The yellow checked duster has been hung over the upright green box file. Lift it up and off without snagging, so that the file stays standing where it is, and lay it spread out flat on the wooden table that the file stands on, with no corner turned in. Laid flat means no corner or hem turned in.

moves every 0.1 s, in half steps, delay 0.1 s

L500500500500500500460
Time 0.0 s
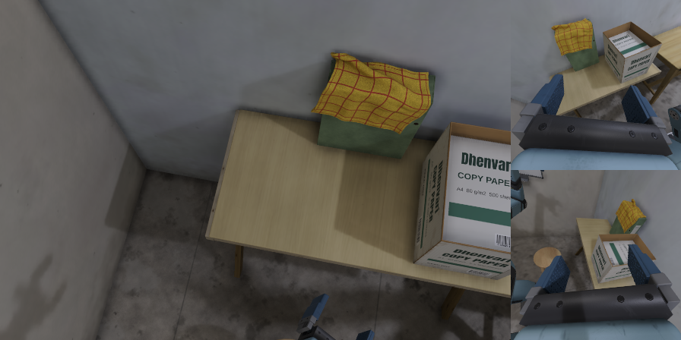C569 R664737265418526551539460583094e756807258 L531737276545535582576533444094e470811225

L502502511500498500460
L503504527498496499460
L505508546498494496462
L505510564496492495500
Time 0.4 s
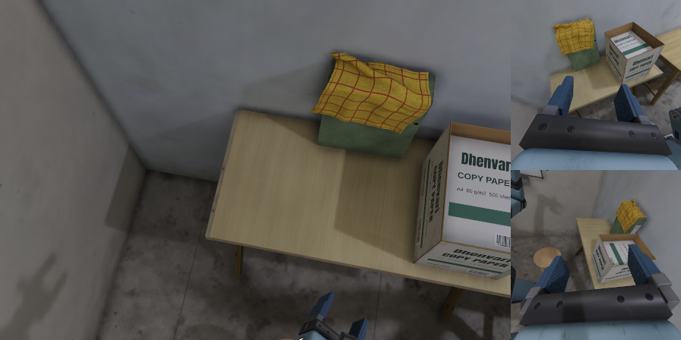C569 R664737265418526551539460583094e756807258 L532738280544535583577532445056e469811224

L506512579496490495500
L509514592496488495500
L509514599495486494500
L510514600495486494500
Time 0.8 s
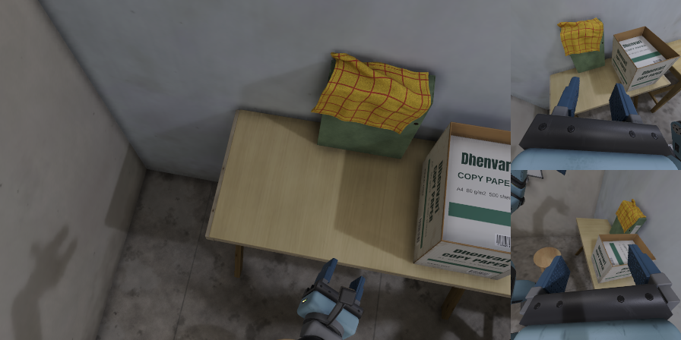C569 R664737265418526551539459583094e756807258 L533740298539537585582527450050e468805224

L510514600496486492500
L510516600496486492500
L509516599496486492500
L509514599496484495500
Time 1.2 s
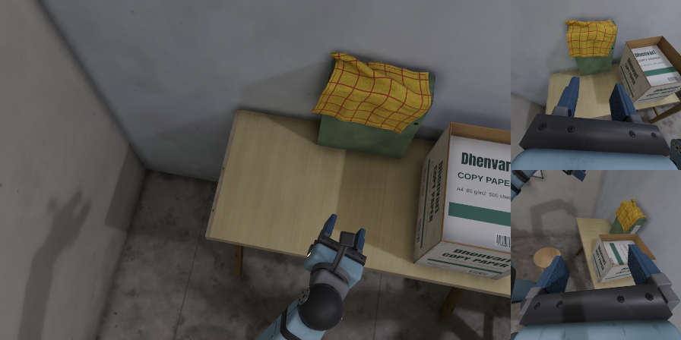C569 R664737265418526551539459583094e756807258 L536744321532538587589520458050e465789224

L509514602496484495500
L510514600496486492500e520386527
L510514600496486492500
L509516602495486494500
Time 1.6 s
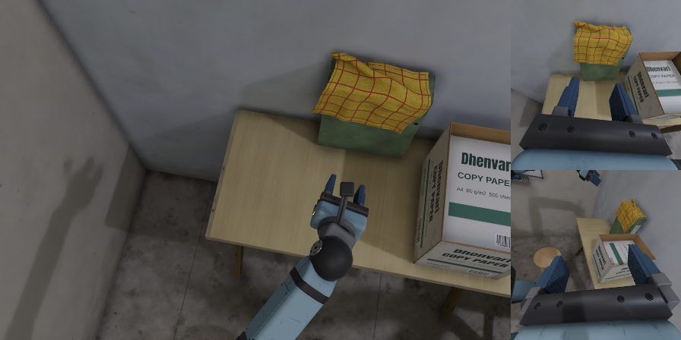C569 R664737265418526551539459583094e756807258 L538747343524540588594514468050e467764227

L510514600495486494500
L510514600496486492500
L510514600498486493500e557436567
L510514600495486494500e562448571
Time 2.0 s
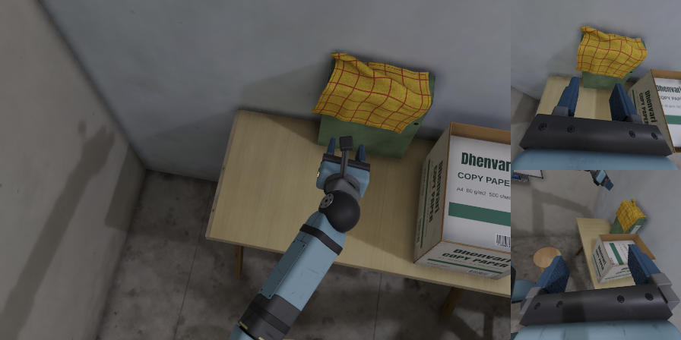C569 R664737265418526551539459583094e756807258 L540751365517543589597509478050e477743238

L510514600495486494500
L512512598498486493500
L510512587498488493500
L507510575496490495500
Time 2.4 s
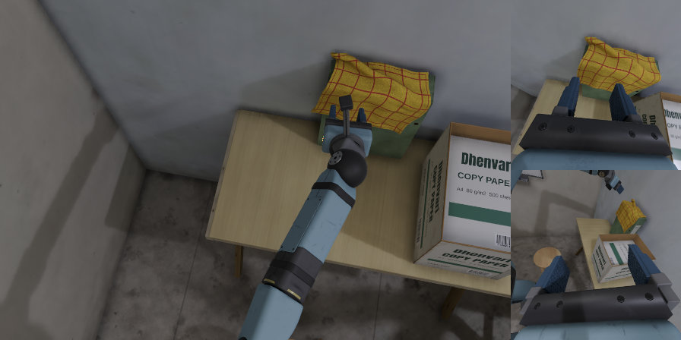C569 R664737265418526551539459583094e756807258 L542754387510545589599503487050e491733254

L504508558498492496500
L506504542500494497500
L505500524500496497500
hold
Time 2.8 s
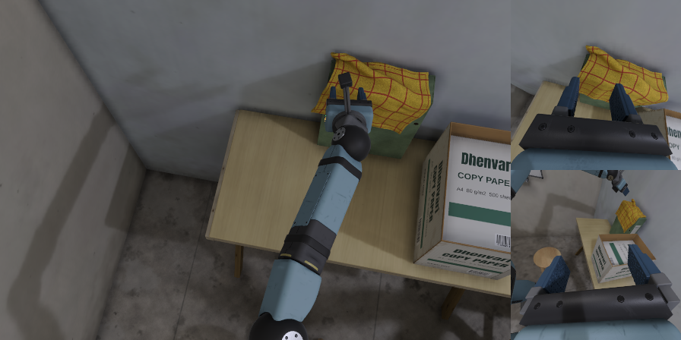C569 R664737265418526551539460583094e756807258 L543756399506547588600500493050e502731265

L500500500
hold
hold
L499502512502502501500
L498506526503504500500
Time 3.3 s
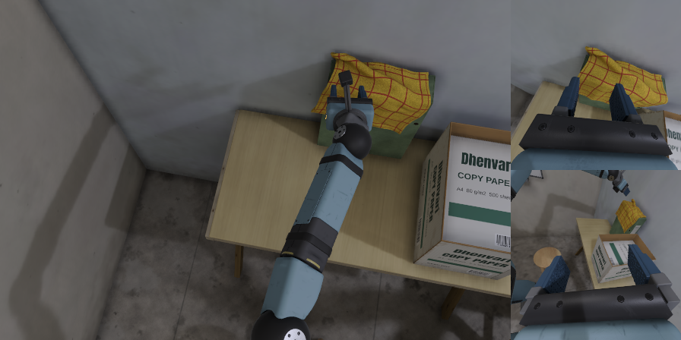C569 R664737265418526551539460583094e756807258 L543756399506547588600500493050e503731266

L497512545506506499500
L496514562508508499500
L498514573511510498500e529546551
L496516579511510498500e533560557
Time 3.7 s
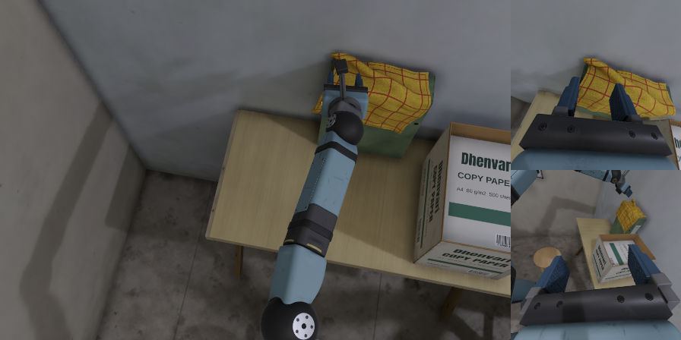C569 R664737265418526551539459583094e756807258 L543758411511542590599500488050e507735272

L495518576511510498500
L497518565510508500500
L497518548508506499500e534540538
L501518533506504499500e532516524
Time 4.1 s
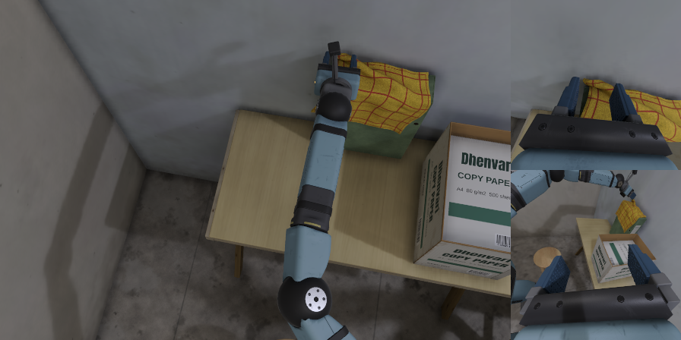C569 R664737265418526551539460583094e756807258 L542762426518536592598500481050e514748284

L502520521e530500517
L502524514e524496511
L502524511e520496510
L500524510e518496509
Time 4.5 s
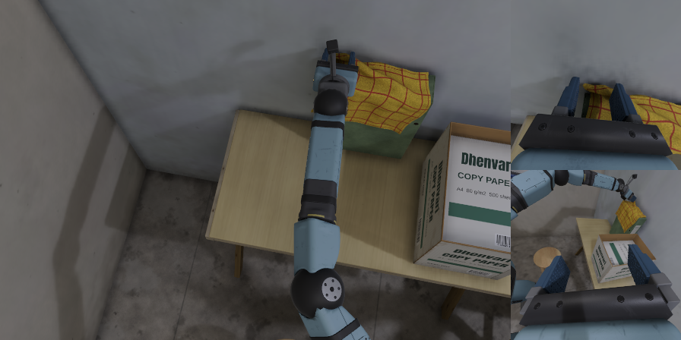C569 R664737265418526551539460583094e756807258 L542767431519534592598500479050e521750288

L501518506e515494506
hold
hold
hold
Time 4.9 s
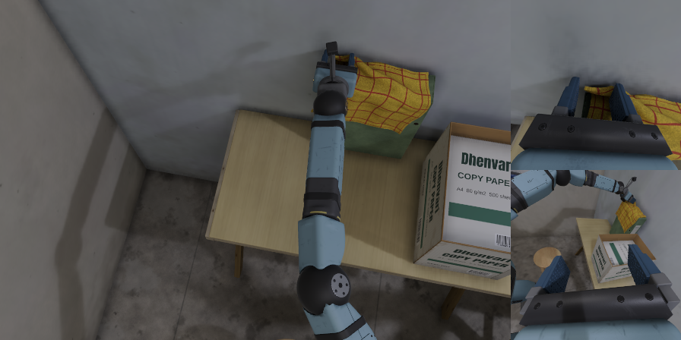C569 R664737265418526551539460583094e756807258 L542770432519534592598500480050e524749289

L499502502500500500460
L502502501500500500460
L500500500500500500460
L500500500500500500490
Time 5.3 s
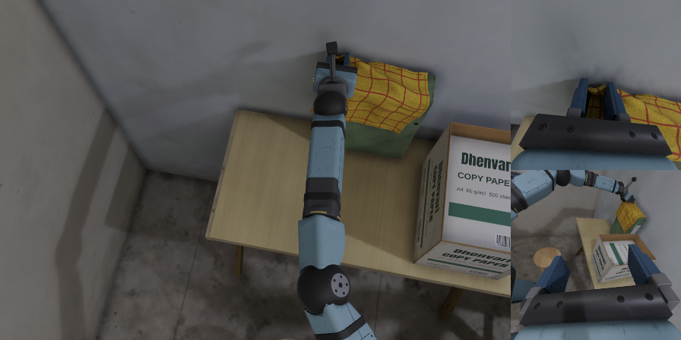C569 R664737265418526551539460583094e756807258 L543770432519534592598500479016e524749290

L499500502500500500495
L500500500
L500500500500500500495
hold
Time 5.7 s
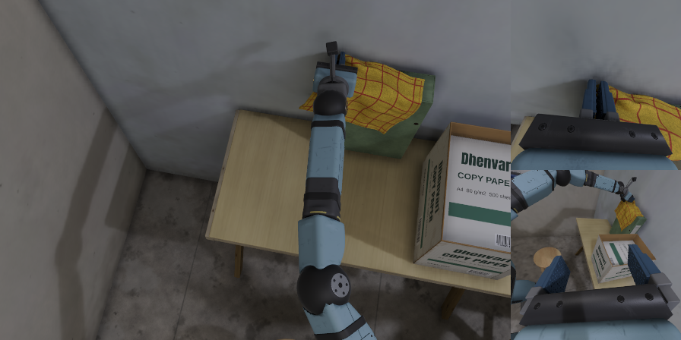C569 R664737265418526551539460583094e756807258 L542770432519534592598500479005e524749290

L500502500
hold
hold
hold
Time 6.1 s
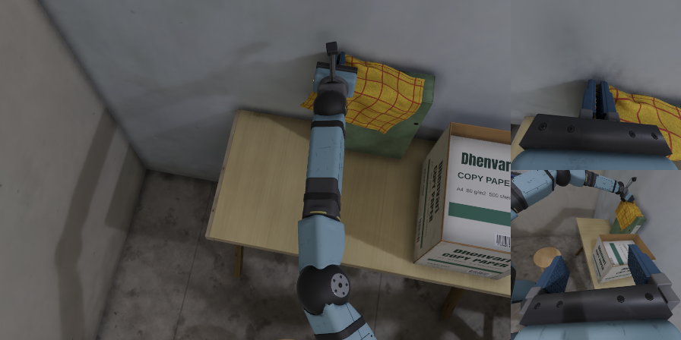C569 R664737265418526551539460583094e756807258 L542770432519534592598500479006e524749290

hold
hold
hold
hold
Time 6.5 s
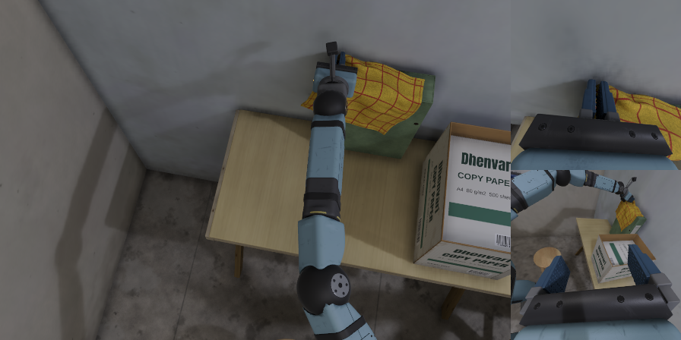C569 R664737265418526551539460583094e756807258 L542770432519534592598500479006e524749290

hold
hold
hold
hold
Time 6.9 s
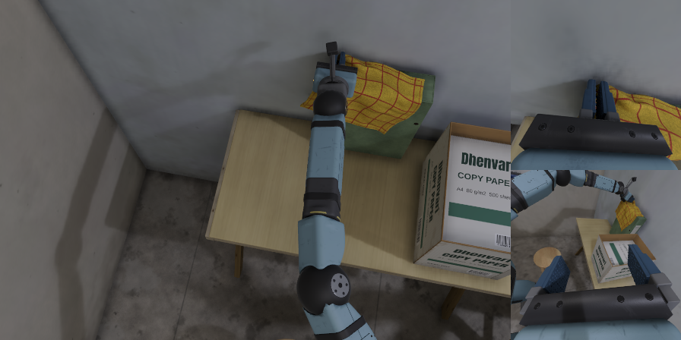C569 R664737265418526551539460583094e756807258 L542770432519534592598500479006e524749290

hold
hold
hold
hold
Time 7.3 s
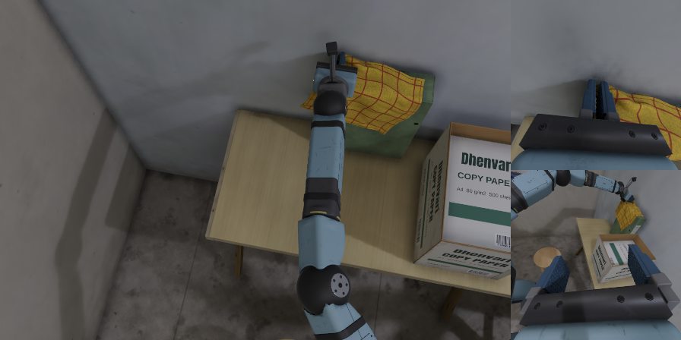C569 R664737265418526551539460583094e756807258 L542770432519534592598500479006e524749290

hold
hold
hold
hold
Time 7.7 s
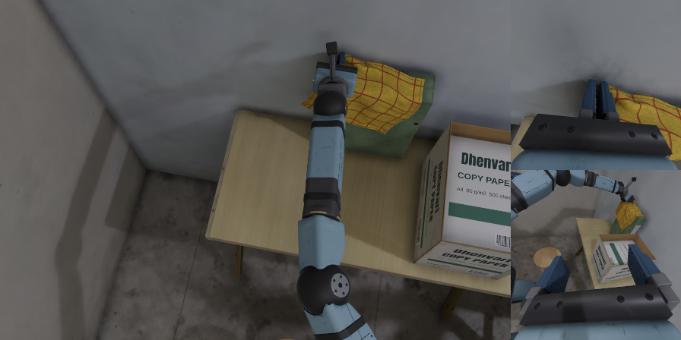C569 R664737265418526551539460583094e756807258 L542770432519534592598500479006e524749290

hold
hold
hold
hold
hold
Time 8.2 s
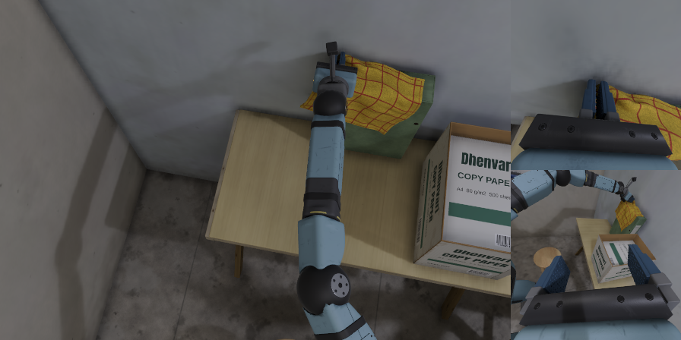C569 R664737265418526551539460583094e756807258 L542770432519534592598500479006e524749290

hold
hold
hold
hold
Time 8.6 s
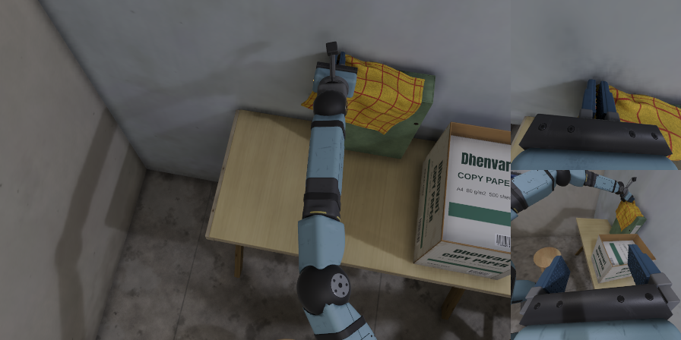C569 R664737265418526551539460583094e756807258 L542770432519534592598500479006e524749290

hold
hold
hold
hold
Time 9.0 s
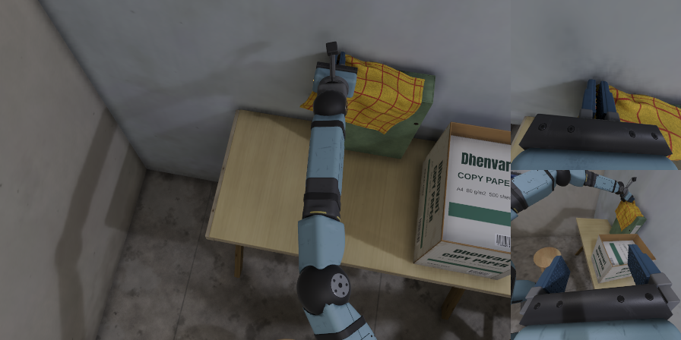C569 R664737265418526551539460583094e756807258 L542770432519534592598500479006e524749290

hold
hold
hold
hold
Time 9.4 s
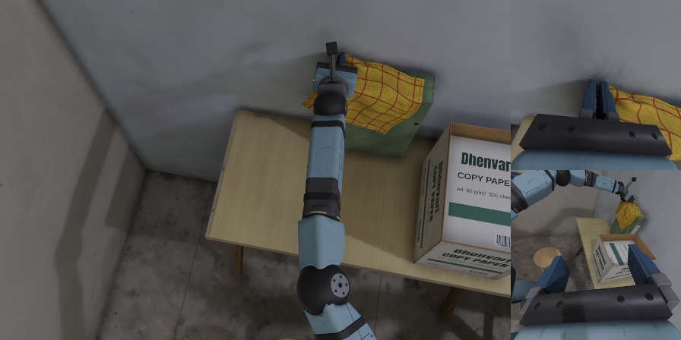C569 R664737265418526551539460583094e756807258 L542770432519534592598500479006e524749290

hold
hold
hold
hold
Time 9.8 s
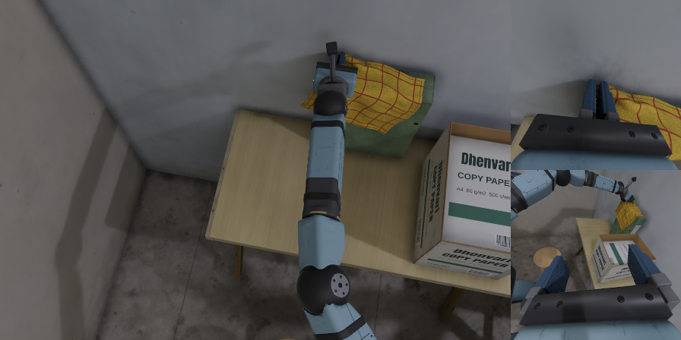C569 R664737265418526551539460583094e756807258 L542770432519534592598500479006e524749290

hold
hold
hold
hold
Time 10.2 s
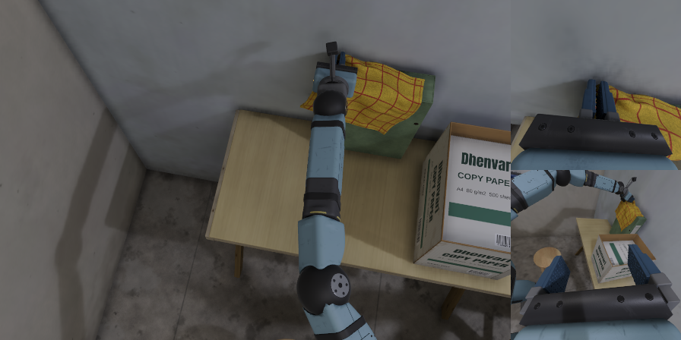C569 R664737265418526551539460583094e756807258 L542770432519534592598500479006e524749290

L500500503
hold
hold
hold
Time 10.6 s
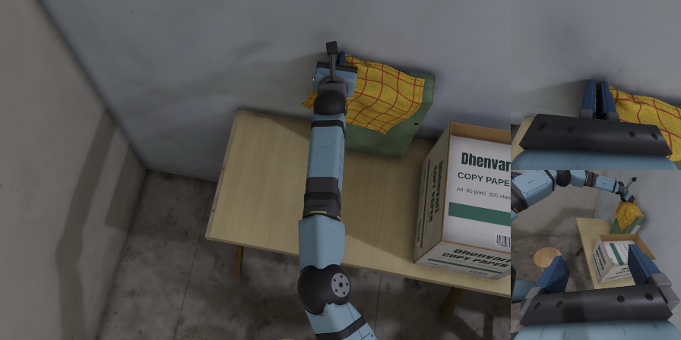C569 R664737265418526551539460583094e756807258 L542770432519534592598500479006e524750290

hold
hold
hold
hold
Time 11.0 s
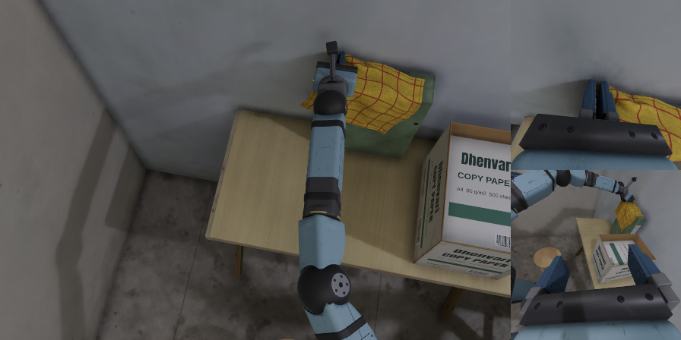C569 R664737265418526551539460583094e756807258 L542770432519534592598500479006e524750290

hold
L502500501501498506500
L502500501503494510500
L501500498504492515500
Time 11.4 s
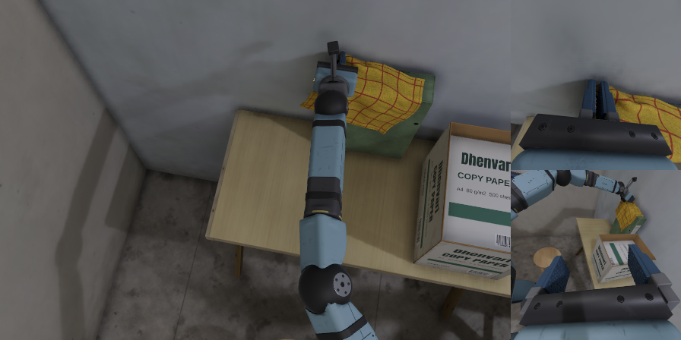C569 R664737265418526551539460583094e756807258 L542770432517534592598503481006e525749290

L500500497504490518500e525462496
L500500497504490518500e517476498
L500500497502490517500e506490499
L500500497504490515500e500496500
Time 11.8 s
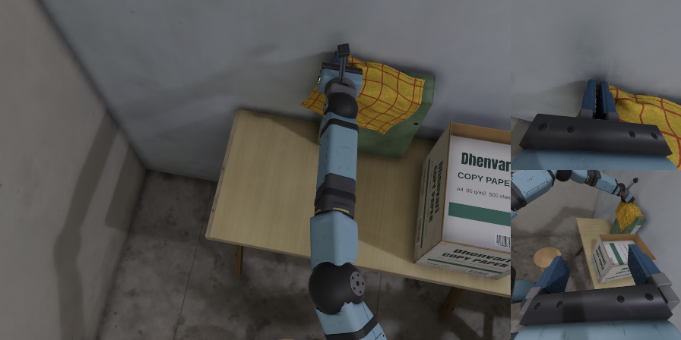C569 R664737265418526551539460583094e756807258 L543770431507533594598516488006e529742289

L500500497505490516500e501496498
L502500497503488522500e503498500
L502498497503486530500e503502502
L500500497502486531500e502508504
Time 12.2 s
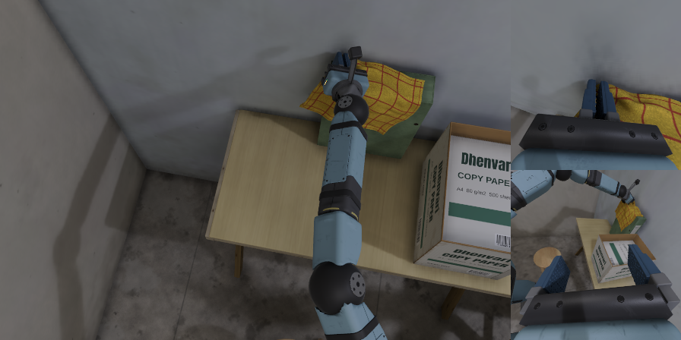C569 R664737265418526551539460583094e756807258 L543770431494530595595531497006e529742289

L500500497502486531500e502512507
L500502500501486528500e504514508
L502506501501488528500e504516508
L505506504503492527490e506516509
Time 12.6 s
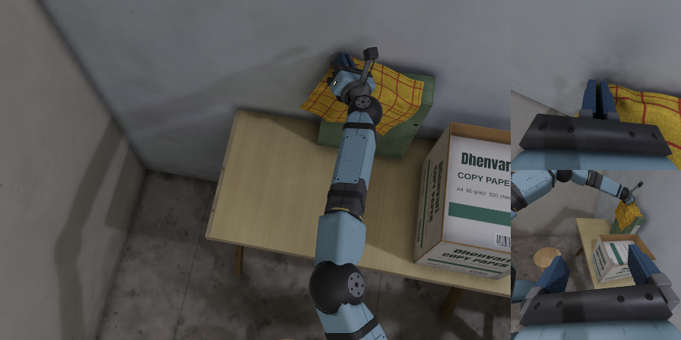C569 R664737264418526551539459583094e756807258 L543768429479527594586550505004e529743290

L506508505504496525500
L508508506504500525500e505510506
L510506507504502525500e501514506
L508504509506502525500e502514507
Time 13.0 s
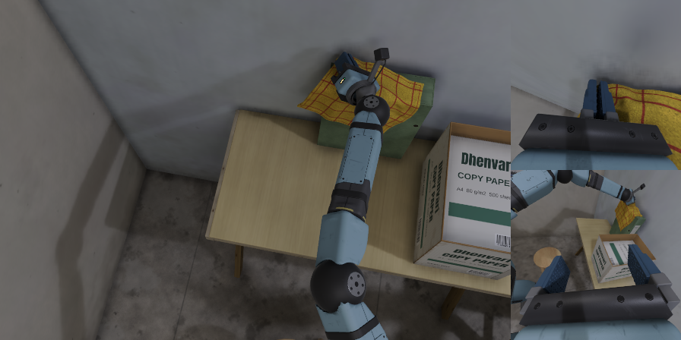C569 R664737264418526551539459583094e756808258 L544767429474525593577563505004e530744290

L510500507506504525500e502510504
L510500507508504526500e504510505
L510500507513502527500e504512505
L511500508513502527500e504514508
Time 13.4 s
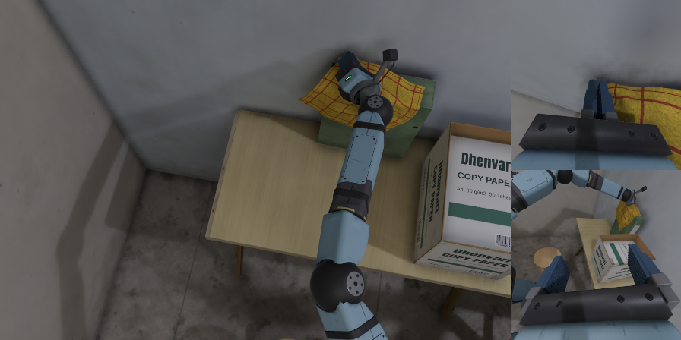C569 R664737264418526551539459583094e756808258 L546766429473523594568573501003e530745291

L511502508513504527500e502514507
L509508504505504524500e500508503
L508510503503502522500e500508503
L506508505504502518500e499508502
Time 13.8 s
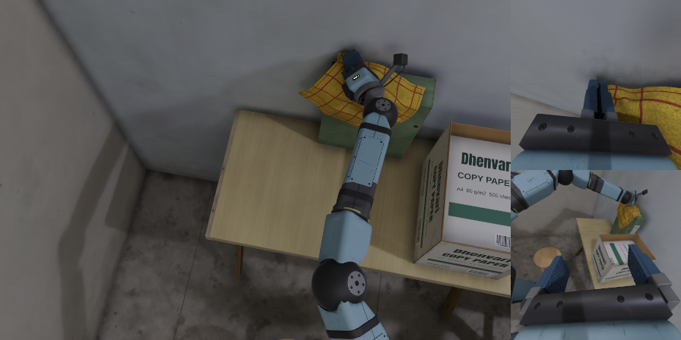C569 R664737264418526551539459583094e756807258 L549764429472514595555584504003e530746291

L505500504502502514500e499504502
L500488500
L500476497
L499468494
